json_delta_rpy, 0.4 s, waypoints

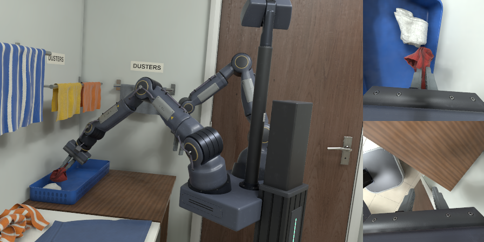R 400 -33 193, 17 -3 -99, 96 -20 17, 40. L 680 398 103, 46 38 -80, 63 50 60, 8. Base. Camera -678 1130 552, 67 -73 -13, -73 -68 8

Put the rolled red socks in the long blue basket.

{"right": {"position": {"x": 0.1, "y": -0.1, "z": -0.1}}, "left": {"position": {"x": 24.5, "y": 19.7, "z": -25.4}, "rotation": {"roll": -0.9, "pitch": 0.6, "yaw": -0.1}, "grip": 0.00}, "base": {"forward": 0.1, "left": 0.0, "turn_left": 0.0}}
